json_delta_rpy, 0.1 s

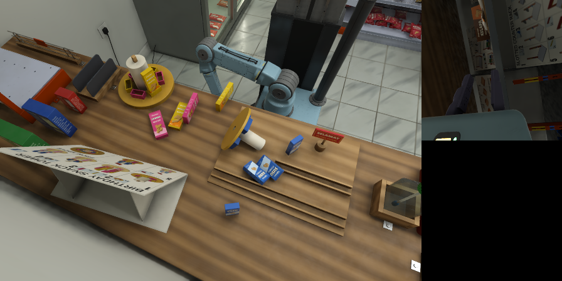R 262 -414 472, 82 -58 1, 1 0 -100, 34. Base. Camera 888 53 1604, -42 -25 -87, -40 91 -7

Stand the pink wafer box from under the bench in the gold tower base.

{"arm": {"position": {"x": 0.0, "y": 0.0, "z": -6.8}}}
